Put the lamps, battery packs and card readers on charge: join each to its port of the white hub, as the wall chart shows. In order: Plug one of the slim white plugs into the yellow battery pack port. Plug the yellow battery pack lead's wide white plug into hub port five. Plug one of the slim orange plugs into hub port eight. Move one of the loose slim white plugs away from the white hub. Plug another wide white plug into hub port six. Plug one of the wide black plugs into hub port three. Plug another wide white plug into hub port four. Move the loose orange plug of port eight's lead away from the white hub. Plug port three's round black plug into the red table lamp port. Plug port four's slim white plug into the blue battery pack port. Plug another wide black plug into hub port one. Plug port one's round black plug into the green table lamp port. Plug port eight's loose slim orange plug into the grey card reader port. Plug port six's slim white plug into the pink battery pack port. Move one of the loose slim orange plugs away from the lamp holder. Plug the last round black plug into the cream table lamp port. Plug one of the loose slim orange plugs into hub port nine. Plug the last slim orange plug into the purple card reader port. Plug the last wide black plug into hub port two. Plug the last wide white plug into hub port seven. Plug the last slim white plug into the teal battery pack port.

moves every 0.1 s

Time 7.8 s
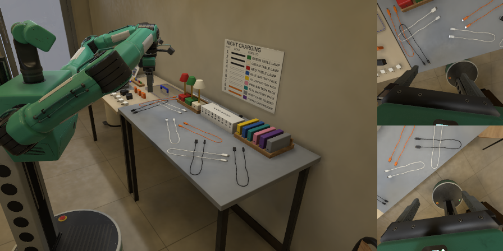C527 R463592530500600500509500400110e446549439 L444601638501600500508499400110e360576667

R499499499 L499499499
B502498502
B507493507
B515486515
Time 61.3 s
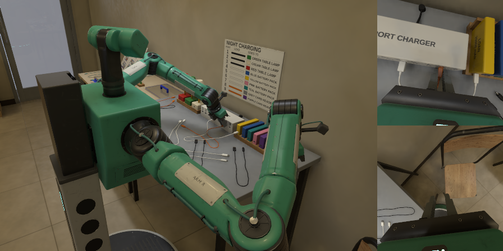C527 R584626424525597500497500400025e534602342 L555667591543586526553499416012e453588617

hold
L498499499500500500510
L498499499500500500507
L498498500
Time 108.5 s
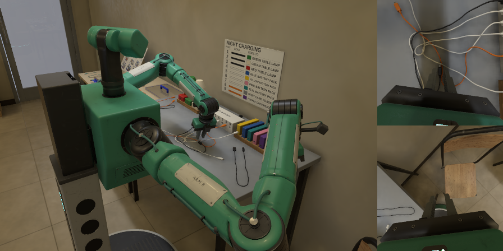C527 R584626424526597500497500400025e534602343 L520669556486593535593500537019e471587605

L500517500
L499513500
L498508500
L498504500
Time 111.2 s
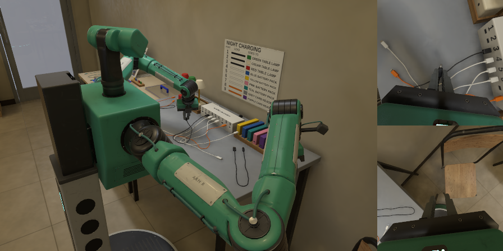C527 R584626424525597500498500400025e534602342 L501660600495593537599500514010e429583625

L474502552500508500500e448507507
L474502552500508500500e450507504
L474502551501507500500e452509502
L475503550500507500500e456511500
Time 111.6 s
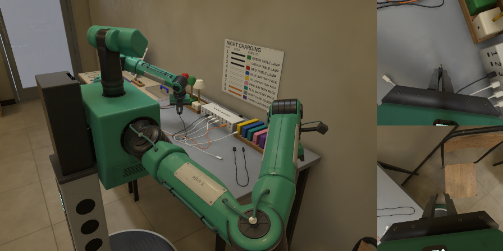C527 R584626424526597500498500400025e534602342 L491661622499593538600500504010e407586628

L477506545500507500500e464511498
L481509538501506500500e472510498
L487515525e485509499
L493520513500502500500e497506500
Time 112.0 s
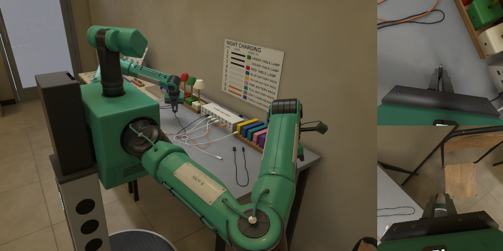C527 R583626424526597500497500400025e534602343 L485666636501593538600500497010e395591627

L497521505500501500500e503505501
L499518501e504507502
L499511499e505504501
L499506499e503502501
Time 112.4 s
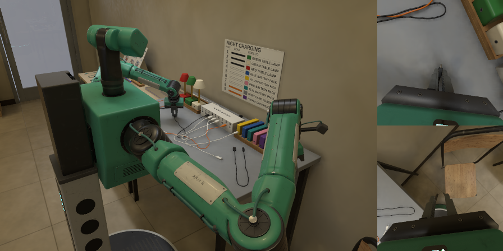C527 R583626424526597500498500400025e534601342 L485673637502593538600500496010e396593628

hold
hold
L499500500
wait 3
L499499499
hold
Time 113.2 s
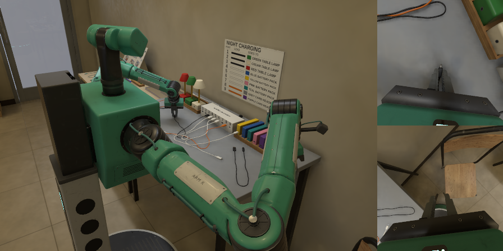C527 R583626424526597500497500400025e534601342 L485673637502593538600500496010e396593628

L500499499
hold
hold
hold
L499501499500500500509
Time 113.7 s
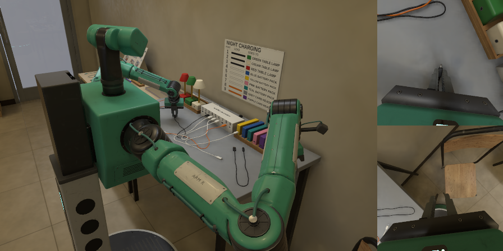C527 R584626424526597500497500400025e534601342 L485673637502593538600500496010e396593628

L499502499
L499504500
L499505500500500500509
L499505500
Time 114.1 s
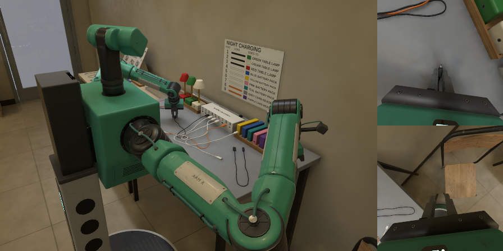C527 R583626424526597500497500400025e534601342 L485675637502593538600500496011e396593628

L499506499
L499506499500500500509
L499504500
hold
hold
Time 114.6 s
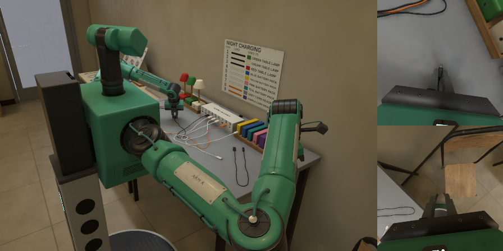C527 R583626424526597500497500400025e534601342 L485676636502592538600500496011e397594628

L498500500500500500490
L498498499
hold
L499497500
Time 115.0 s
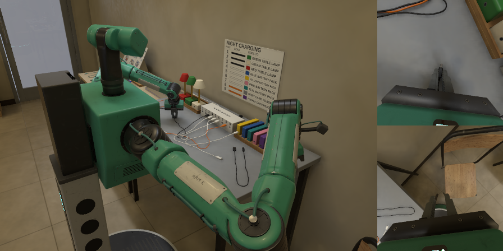C527 R584626424526597500497500400025e534601342 L485676636501592538600500496010e396594628

L500495499500501500500
L502490499500502500500
L507481497500505500500
L512474495500509500500
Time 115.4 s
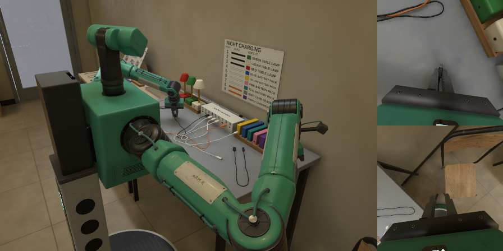C527 R583626424526597500497500400025e534601342 L486672636503593538600500492010e396593628

L521471490500514500500e511486499
L530472484500519500500
L539477476500523500500
L543484469499525500500
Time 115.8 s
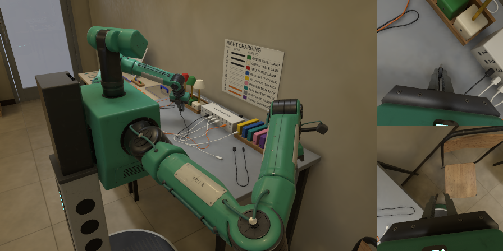C527 R584626424526597500497500400025e534602343 L498661629512592536595500467010e402588628

L544490464499526500500e537490500
L545493462500526499500e538490499
L544494459500527499500e537492498
L541496457499528500500e535495497
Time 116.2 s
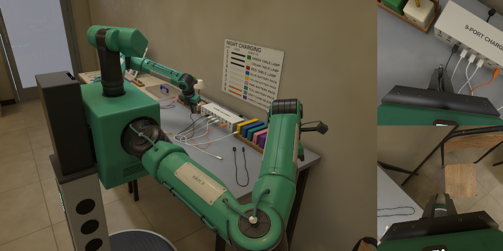C527 R584626424526597500497500400025e534602343 L516658613524593529576501435010e417584627

L538497453499530500500e536496495
L535498450500532499500e533497495
L532498448500534499500e532499494
L529498447499534500500e532499493
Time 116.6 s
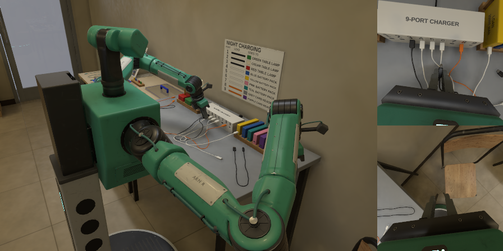C527 R584626424526597500497500400025e534602343 L531657592534593515539501408010e431582624

L527498446499533500500e533501492
L526495446499530499500e534500490
L524492447500526499500e536497487
L522488447500522500500
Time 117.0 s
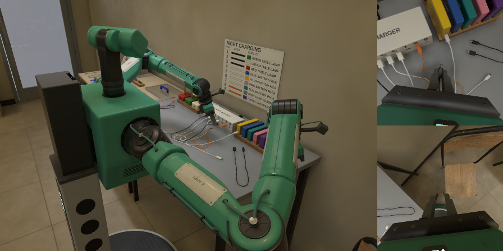C527 R584626424526597500497500400025e534602342 L542655569538593499497500400010e445581619

L519485446500519500500
L518483446499516500500
L515481449499514500500e533492480
L510478453500512500500e528488480
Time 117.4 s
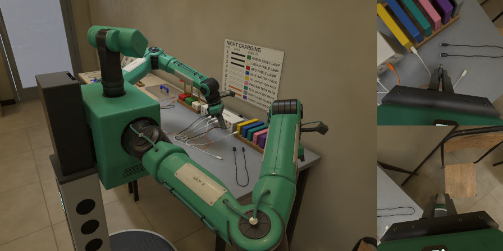C527 R584626424526597500497500400025e534602342 L549649546535593490472500404010e460579612

L501470460500508499500e517484484
L492464468500504499500e507481489
L483457477e497476493
L476453482500499500500e490473495
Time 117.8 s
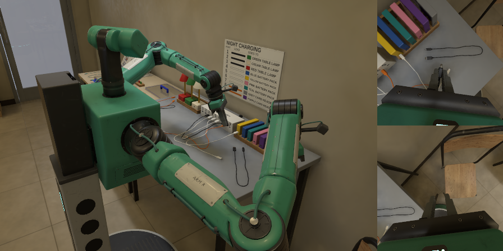C527 R584626424526597500498500400025e534602343 L546635532535593487465501406010e463570606

L474453486500497500500e486474497
L475456488500496500500e486476497
L480465491e489480496
L485474494500498501500
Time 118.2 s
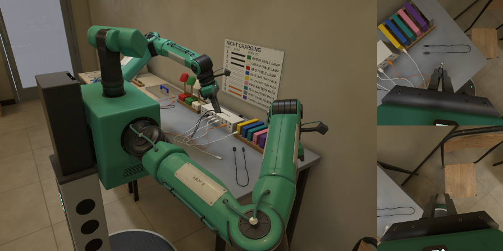C527 R584626424526597500497500400025e534602343 L537617527536593489469501405010e457560605

L491485496
L495493498
hold
hold
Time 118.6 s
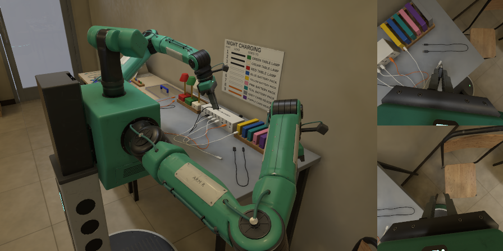C527 R584626424525597500497500400025e534602343 L534614526535593489470501405010e456557604

hold
hold
hold
L498499501
